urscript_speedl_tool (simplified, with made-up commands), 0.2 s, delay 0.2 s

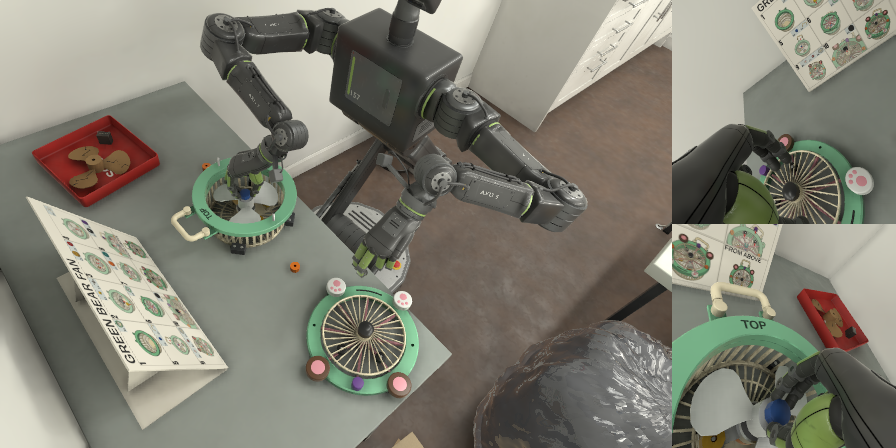R -129 864 739, -1 100 1, -100 -1 4, 19, tips 14 29 124, 24 63 125, 5 63 125, -10 43 56, -22 42 51. L 169 765 501, 0 100 0, 69 0 73, 57, tips 15 -11 124, 24 -82 125, 6 -83 125, -10 -40 66, -21 -40 59. Base. Camera 962, 9 79 60, 99 -12 0

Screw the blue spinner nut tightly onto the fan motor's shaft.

right: speedl(in_tool([0.002, -0.001, -0.001, 0.00, 0.00, 0.00]), a=5)
right: rq_move(240)
right: set_thumb([-0.028, -0.115, 0.040])
right: set_index([0.006, 0.060, 0.020])
right: set_middle([0.000, 0.035, 0.020])
right: set_ring([0.000, 0.000, 0.000])
right: set_little([0.000, 0.000, 0.000])
left: speedl(in_tool([0.000, 0.000, 0.000, 0.00, 0.00, 0.00]), a=5)
left: rq_move(104)
left: set_thumb([0.000, 0.000, 0.000])
left: set_index([0.000, 0.000, 0.000])
left: set_middle([0.000, 0.000, 0.000])
left: set_ring([0.000, 0.000, 0.000])
left: set_little([0.000, 0.000, 0.000])
set_base([0.000, 0.000, 0.00])
